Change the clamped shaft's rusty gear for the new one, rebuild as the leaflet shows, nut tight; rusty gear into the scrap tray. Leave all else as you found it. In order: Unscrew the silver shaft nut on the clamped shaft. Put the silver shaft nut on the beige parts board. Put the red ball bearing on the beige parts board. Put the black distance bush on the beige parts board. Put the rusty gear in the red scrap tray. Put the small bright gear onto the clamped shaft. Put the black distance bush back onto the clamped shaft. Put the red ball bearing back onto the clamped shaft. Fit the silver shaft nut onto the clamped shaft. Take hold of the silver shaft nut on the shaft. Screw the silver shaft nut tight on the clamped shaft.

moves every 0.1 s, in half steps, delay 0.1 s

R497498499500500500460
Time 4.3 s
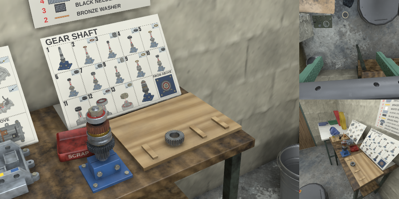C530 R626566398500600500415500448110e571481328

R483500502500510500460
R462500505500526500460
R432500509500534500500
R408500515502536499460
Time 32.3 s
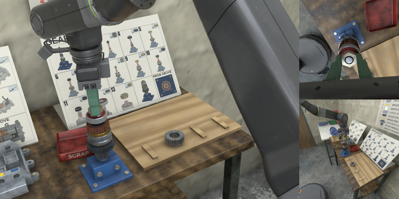C530 R462607428500600500478500598029e508507359

R502498499500396500500
R502498499500396500500
R502498499500396500500
R502498499500396500500
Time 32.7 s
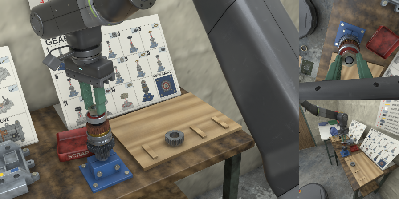C530 R462606428500600500415500552029e508507359

R502498499500396500500
R502498499500396500500
R502498499500396500500
R502498499500396500500
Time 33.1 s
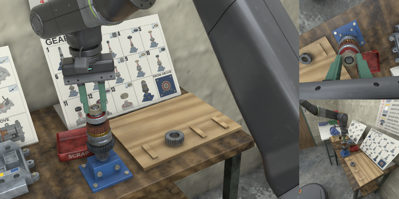C530 R462606428500600500403500475029e508507359

R502498499500396500500
R504498498500396500500
R504498498500396500500
R504498498500396500500
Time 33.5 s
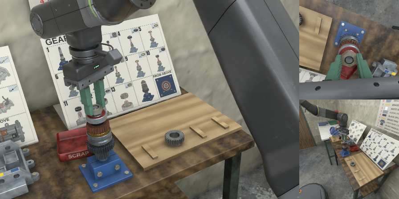C530 R462606428500600500451500413029e509507359

R502498499500396500500
R502498499500396500500
R502498499500396500500
R502498499500396500500
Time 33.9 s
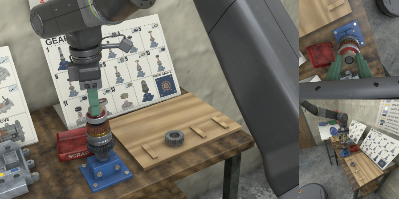C530 R462606428500600500529500404029e509507359

R502498499500396500500
R502498499500396500500
R502498499500396500500
R502498499502396499500
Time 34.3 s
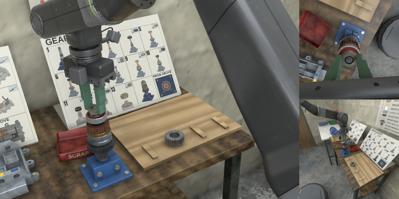C530 R462606428500600500589500455029e509507359

R502498499502394499500
R502498499500394500500
R502498499500420500500
R502498499502464499500
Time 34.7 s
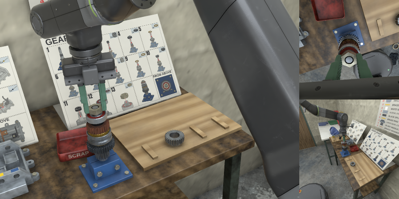C530 R462606428500600500594500533029e509507359

hold
hold
R502498499500500500513
hold
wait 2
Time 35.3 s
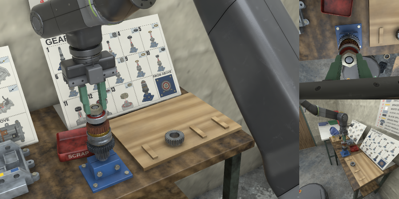C530 R462606428500600500588500548029e509507359

hold
hold
R502498499500506500500
R502498499500544500500
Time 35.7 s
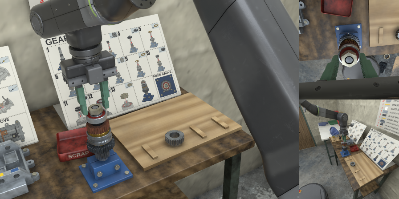C530 R462606428500600500588500548042e509507359

R504500498500584500500
R504500498500602500500
R502498499502604499500
R502498499502604499500
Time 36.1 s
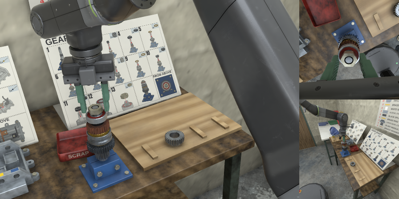C530 R462606428500600500600500496042e509507359

R501498497500604500500
R502498499501604502500
R502498499501604502500
R502498499500604500500
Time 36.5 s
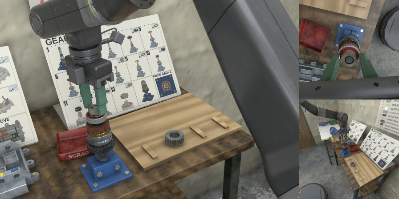C530 R462606428500600500567500425042e509507359

R502498499500604500500
R502498499500604500500
R504498498500604500500
R502500499500604500500
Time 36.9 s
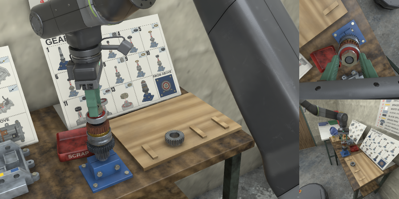C530 R462606428500600500492500400042e509507359

R502498499500604500500
R501498497501604502500
R501498497501604502500
R502498499500604500500
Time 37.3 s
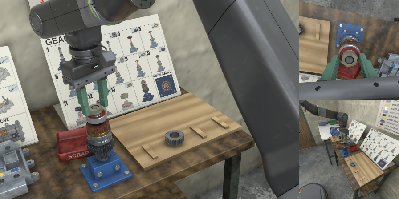C530 R462606428500600500423500437042e509507358

R502498499500604500500
R502500499500604500500
R504498498501604502500
R502498499501604502500
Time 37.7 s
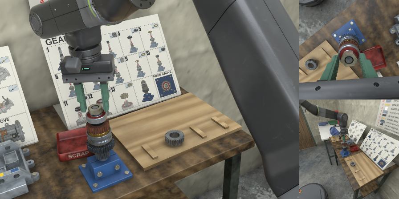C530 R462606428501600500401501512042e508507359

R502498499500604500500
R502500499500604500500
R502498499501604502500
R502498499501604502500
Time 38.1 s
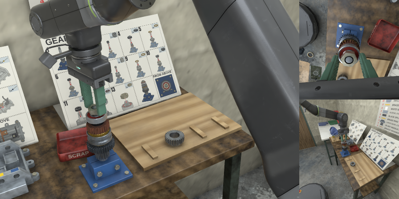C530 R462606428500600500440500580042e508507359

R504498498500596500500
R502498499500558500500
R502498499500520500500
hold
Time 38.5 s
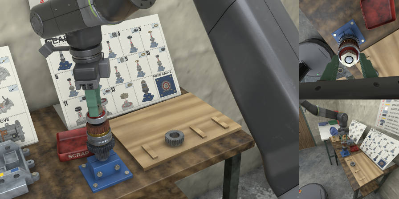C530 R462606428500600500501500600042e509507359

hold
R501498497500498500460
R501498497500498500460
R502498499500500500460
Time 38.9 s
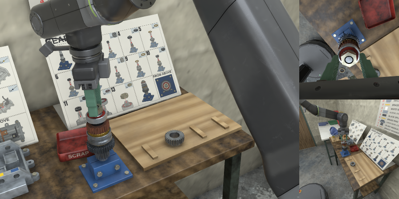C530 R462606428500600500502500600042e508507359

R502498499500500500462
hold
hold
R502500499501494502500
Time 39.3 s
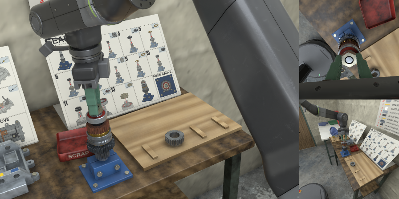C530 R462606428500600500502500600029e508507359

R502498499501456502500
R502498499500416500500
R502498499500398500500
R502498499500396500500
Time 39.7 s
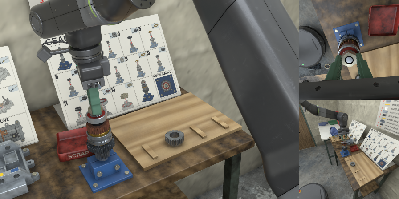C530 R462606428500600500460500591029e508507359

R502498499500396500500
R502498499500396500500
R502498499500396500500
R502498499500396500500
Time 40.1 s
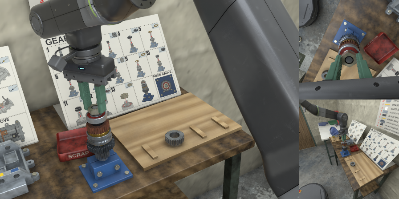C530 R462606428500600500406500534029e509507359

R502498499500396500500
R502498499500396500500
R502498499500396500500
R502498499500396500500
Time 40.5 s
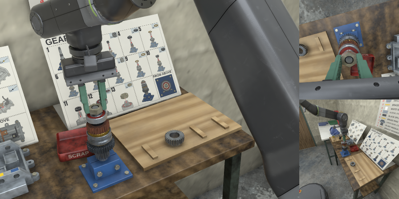C530 R462606428500600500410500456029e509507358

R502498499500396500500
R502498499500396500500
R502498499499396498500
R502498499500396500500
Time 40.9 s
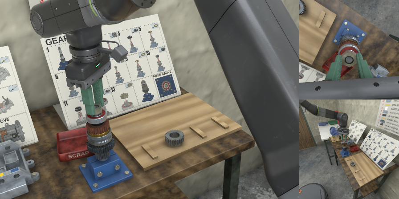C530 R462606428500600500470500405029e509507359

R501498497500396500500
R502498499502396499500
R502498499500394500500
R502498499500394500500
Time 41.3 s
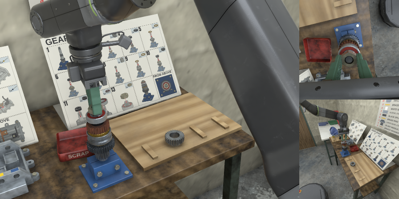C530 R462606428500600500557500418029e509507359

R502498499502396499500
R502498499500404500500
R501494497500440500500
R503490496
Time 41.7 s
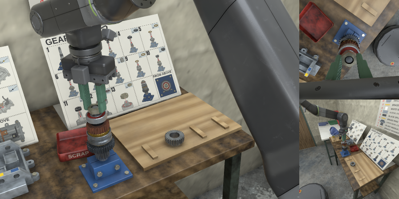C530 R462606428500600500594500467029e509507359

hold
R502496499
hold
hold
R503480501500510500500
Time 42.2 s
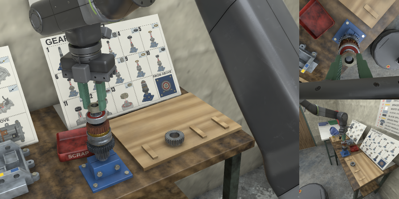C530 R462605428500600500595500470029e509506358

R506464503500520500500
R515468515500524500500
R527482529500524500500
R540500549500522500500
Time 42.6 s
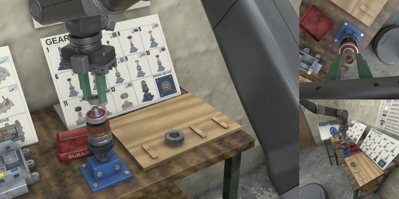C530 R463599429500600500591500459029e510505358

R552516563500522500500
R558532569500524500500
R558544569502524499500
R554552566502524499500
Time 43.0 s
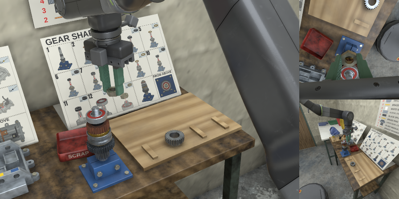C530 R473603442500600499582499443029e513510367

R551556561500524500500
R547562558503524501500
R546568555503522501500
R543574550500522500500
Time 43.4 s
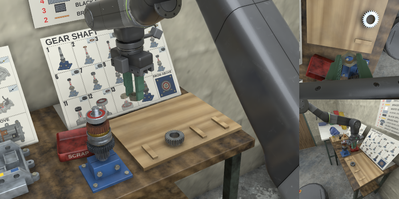C530 R485616457500600500570500429029e515519378

R537580544500524500500
R530586534502524499500
R520586525503524501500
R514580513501524502500
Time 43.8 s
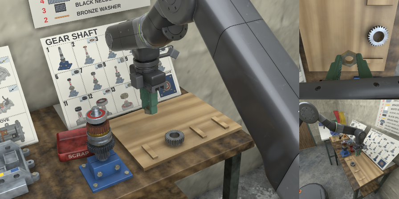C530 R493634467500600500556499417029e516531389

R506568503500522500500
R499546498502522499500
R499524498502522499500
R501508497500514500500
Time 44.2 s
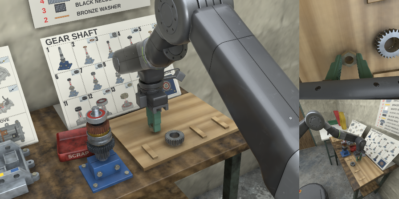C530 R494650469500600500540500408029e515540394

hold
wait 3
R499500498
R498500496
hold
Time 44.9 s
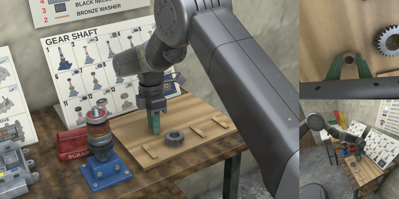C530 R494651469500600500535500406029e515541394

hold
hold
R501500497500500500537
hold
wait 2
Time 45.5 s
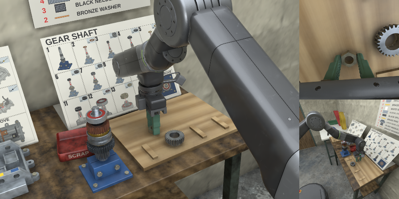C530 R494651469500600500534500406044e515541394

hold
hold
R499480498
R499450498
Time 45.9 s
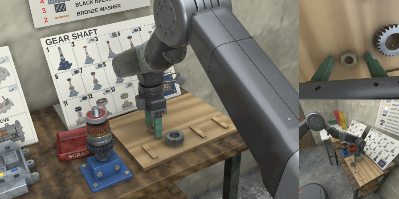C530 R494651469500600500535500406066e515541394

R495424491
R488412482
R479408470
R472412461
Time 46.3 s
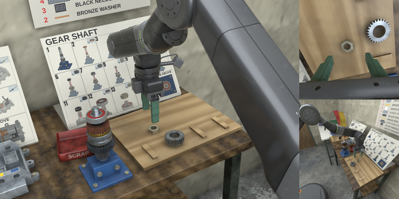C530 R492634466500600500535500406066e516532389

R465418453
R461424448
R456428444
R456432440
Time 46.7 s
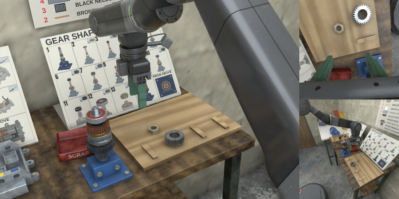C530 R484616456500600500534500406066e515520379

R452436437
R450444432
R448454428
R445462427
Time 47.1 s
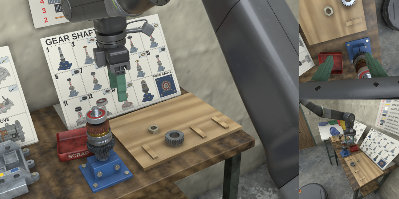C530 R473603442500600500534500406066e513510367

R450478434
R460498447
R475522466
R490544485
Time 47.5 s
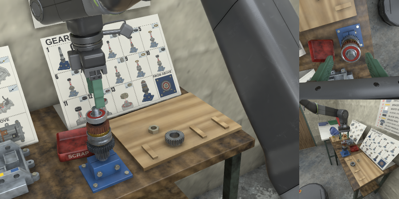C530 R462600429500600500535500406066e510505358

R500550496
R502540499
R504526498
hold
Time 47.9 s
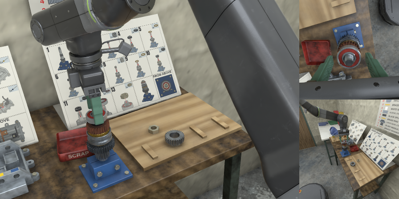C530 R461610428500600500534500406066e507508359

R502500499
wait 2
R502498499500500500460
R502498499500500500460
R502498499500500500460
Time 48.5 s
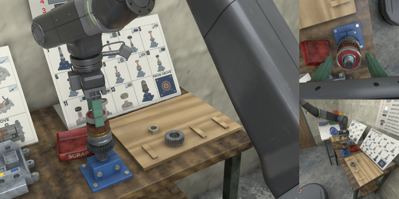C530 R462611428500600500535500406066e507509360

hold
R501498497500500500460
R501498497500500500490
R501488497501500502490
R501470497501500502490
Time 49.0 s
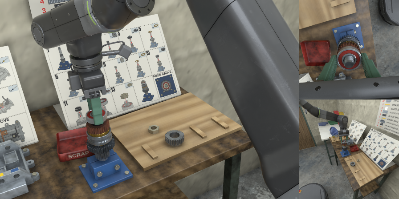C530 R461611428501600500534500406049e507509360

R504452498
R504446500
R513454511
R530468529
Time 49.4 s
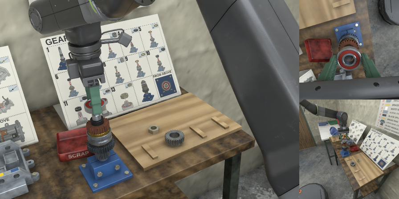C530 R462603428500600500535500406049e510506357

R547488550
R563504566
R569518572
R569526572
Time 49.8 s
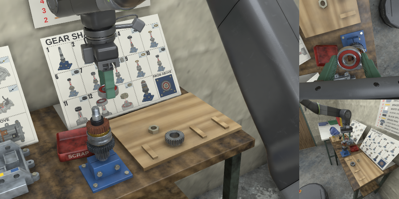C530 R471600438500600500535500406049e513507363

R568534570
R565538570
R563544566
R562548564
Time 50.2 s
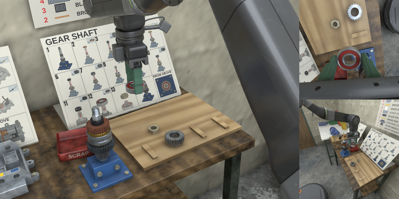C530 R486607454500600500535500406049e518514374

R561552562
R557558560
R554564557
R549568553
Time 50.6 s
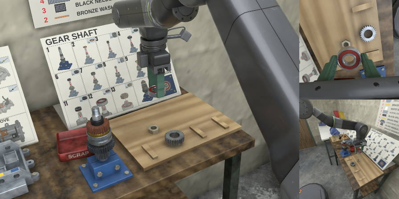C530 R499619469500600500535500406049e522524387

R543576545
R535584536
R524582523
R510574510
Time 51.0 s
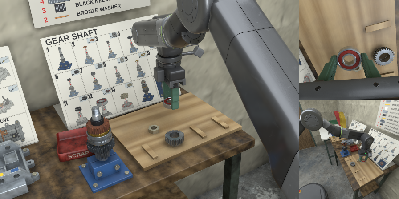C530 R509637480500600500534500406049e524539397

R503556501
R500534496
R500514496
R501504497
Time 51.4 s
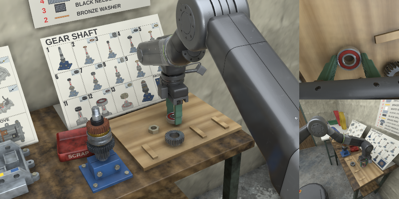C530 R510650481500600500535500406049e524547401

hold
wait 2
R501500497500500500513
hold
hold
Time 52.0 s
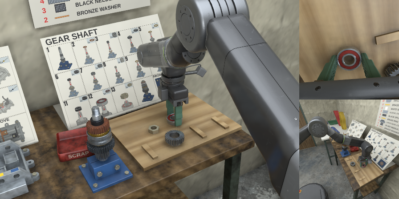C530 R510651481500600500534500406049e524547401

hold
R499498498
hold
R499482498
R500454496
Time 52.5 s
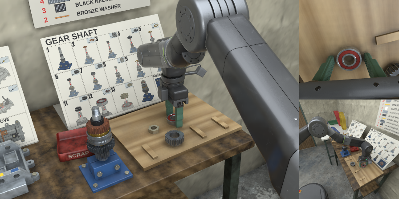C530 R510651481500600500534500406062e524547401

R491430487
R477420474
R464420458
R454424448
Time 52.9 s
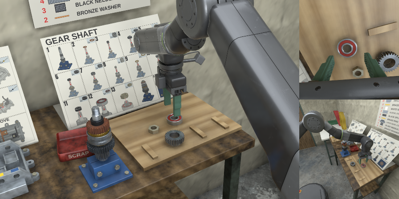C530 R508638479500600500534500406062e524538397

R448428442
R446432438
R445436436
R444440435
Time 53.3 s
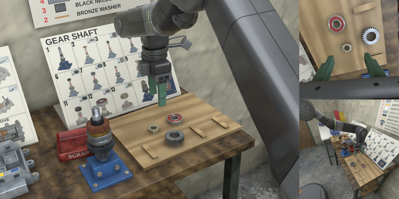C530 R497622466500600500534501406062e520524385

R442442434
R442444434
R441448432
R440452430
